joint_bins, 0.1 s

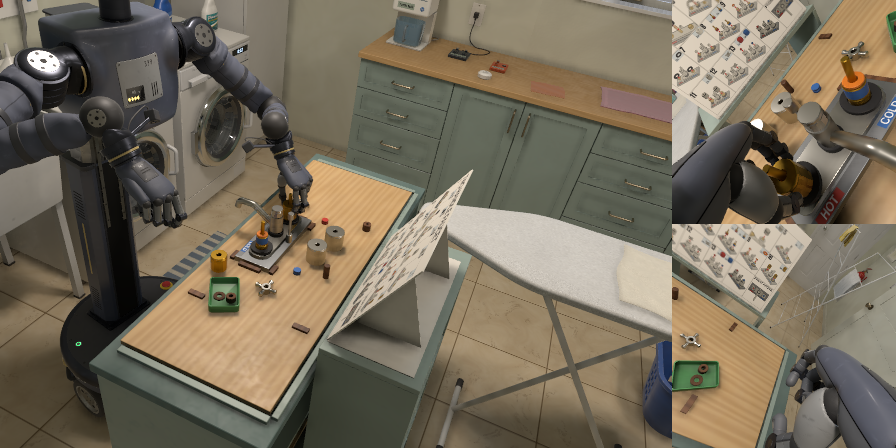R joints 63 68 -47 121 -115 83 -139, 507 -293 1124, 0 0 -100, 100 9 0, 21, tips 16 22 107, 17 71 108, 6 44 74, -10 40 66, -22 38 59. L joints 28 39 -41 120 28 -81 38, 495 158 934, 0 1 -100, -97 23 1, 33, tips 15 -22 124, 24 -71 125, 5 -70 125, -10 -40 61, -21 -40 55. Torso joints 761. Base. Camera 1193 -858 1774, -39 72 -58, 83 55 12

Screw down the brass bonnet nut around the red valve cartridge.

128 128 128 128 128 128 128 55 128 128 128 128 128 128 128 128 128 128 128 128 128 128 128 134 135 126 119 160 143 87 49 128 128 128 128 128 128 128 128 128 128 128 127 128 128 127 128 128 128 128
